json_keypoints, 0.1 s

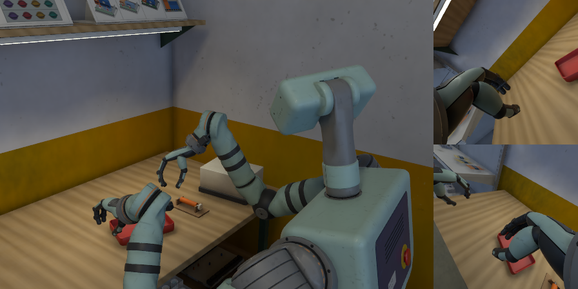R 556 -40 1016, -15 40 -90, 94 35 0, 29, tips 13 19 104, 18 61 105, 4 60 105. L 576 166 976, 42 -1 -91, -91 -1 -42, 34, tips 13 -16 104, 18 -62 105, 4 -63 105. Base. Camera -123 696 1502, 54 -76 -35, -81 -58 1
{"right": {"points": [574.8, -88.7, 1124.4, 533.4, -49.1, 1016.1, 579.4, -31.8, 1016.0], "thumb": [12.9, 18.7, 103.9], "index": [17.7, 60.7, 105.0], "middle": [3.5, 60.4, 104.9]}, "left": {"points": [525.5, 166.6, 1085.1, 551.9, 165.7, 965.0, 600.7, 166.1, 987.8], "thumb": [13.1, -16.0, 104.1], "index": [17.7, -62.3, 105.2], "middle": [3.5, -62.7, 105.3]}, "base": [0.0, 0.0, 0.000]}

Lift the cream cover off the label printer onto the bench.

{"right": {"points": [576.1, -93.1, 1123.2, 534.3, -53.2, 1015.1, 580.8, -35.7, 1015.0], "thumb": [12.9, 18.4, 104.0], "index": [17.7, 60.9, 105.1], "middle": [3.5, 60.6, 104.9]}, "left": {"points": [526.7, 162.4, 1084.9, 553.0, 161.9, 964.7, 601.9, 162.3, 987.5], "thumb": [13.2, -15.8, 104.1], "index": [17.7, -62.4, 105.3], "middle": [3.5, -62.2, 105.6]}, "base": [6.7, -25.3, -0.065]}
